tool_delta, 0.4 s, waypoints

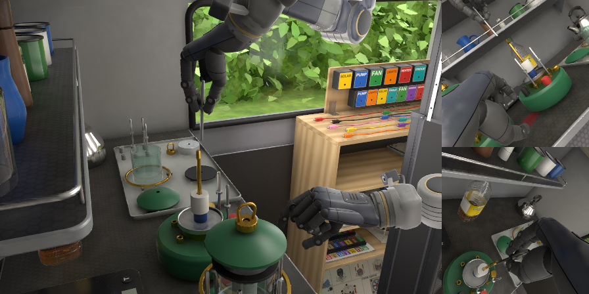R -31 188 613, -7 100 5, -81 -9 58, 4, tips 15 36 124, 24 55 125, 7 55 125, -10 42 56, -22 42 51. L 132 415 576, -64 77 6, 76 64 -7, 29, tips 15 -16 124, 15 -77 125, 6 -44 74, -10 -40 66, -21 -39 59. Base. Camera 503, 0 40 92, 100 0 0

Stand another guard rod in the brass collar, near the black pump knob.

R511460600501500513496t502513495i498493497m500495498r500500501l501499501 L500500500500500500499t500500500i500500500m500500499r500500499l500500500 B500500500
